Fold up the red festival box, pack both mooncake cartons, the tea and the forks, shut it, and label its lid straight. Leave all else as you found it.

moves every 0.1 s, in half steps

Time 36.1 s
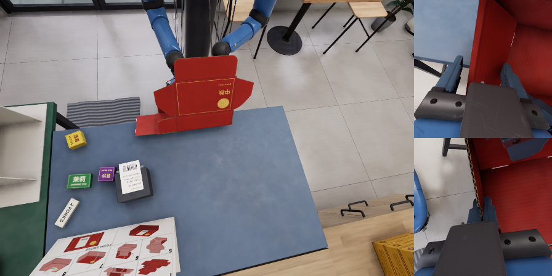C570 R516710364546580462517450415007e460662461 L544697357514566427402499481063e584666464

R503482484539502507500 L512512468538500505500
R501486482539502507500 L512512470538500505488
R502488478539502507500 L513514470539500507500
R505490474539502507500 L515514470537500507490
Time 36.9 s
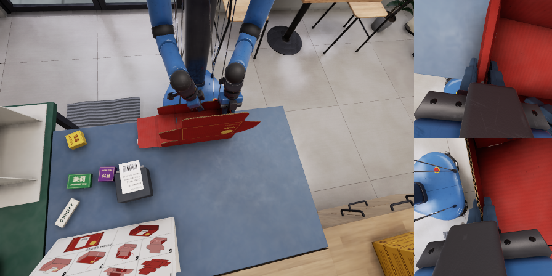C570 R519703356539592503518496402007e473667428 L549701344506594465402500482023e571665438

R496512499 L512502480500500488490
R495512503 L508500491499498494490
R495512503504498501500
L503500494499498496493
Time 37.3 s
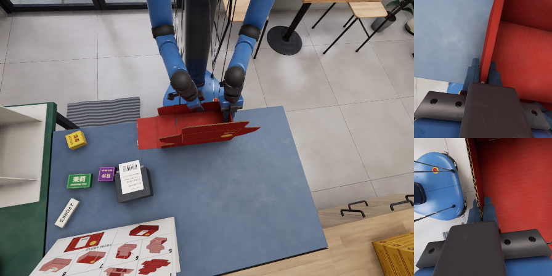C570 R519703355538592502517495402007e473667428 L551702342509594466402503482016e570665435

hold
hold
L501500494499498496494
hold
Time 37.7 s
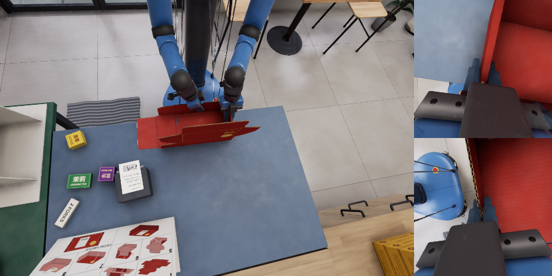C570 R519703355538592502517495402007e473667428 L551702342509594466402503482015e570664435

hold
L501516494
L501532494498498498500
L501548496
